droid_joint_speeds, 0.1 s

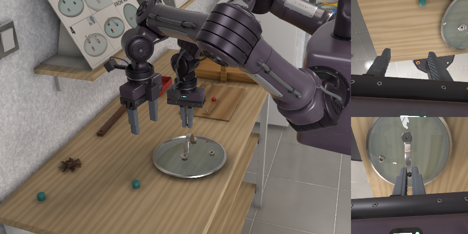R joints 114 0 -113 82 -70 27 71, 483 48 134, 0 0 -100, 98 20 -1, 8. L joints 154 40 -145 102 -76 41 129, 469 299 273, 0 0 -100, -9 -100 0, 66. Torso joints 674. Base. Camera -89 1085 830, 44 -75 -49, -87 -49 -4

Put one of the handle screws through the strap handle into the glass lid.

[-0.15, -0.54, -0.03, -0.43, 0.08, 0.04, 0.16, 1.00, 0.01, -0.03, 0.01, -0.03, -0.02, 0.03, -0.02, 0.40, -0.014, 0.000, 0.000, 0.00]
